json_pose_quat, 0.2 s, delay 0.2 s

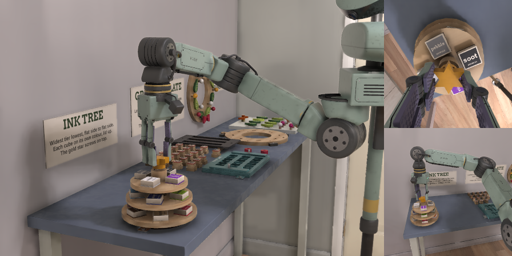R 685 218 162, 1 0 -100, -67 -74 0, 39. Camera 445 1316 450, 14 -97 -19, -99 -14 0
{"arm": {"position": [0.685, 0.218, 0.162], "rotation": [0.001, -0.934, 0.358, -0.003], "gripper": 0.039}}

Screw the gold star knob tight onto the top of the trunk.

{"arm": {"position": [0.685, 0.217, 0.161], "rotation": [0.000, -0.706, 0.708, -0.003], "gripper": 0.018}}
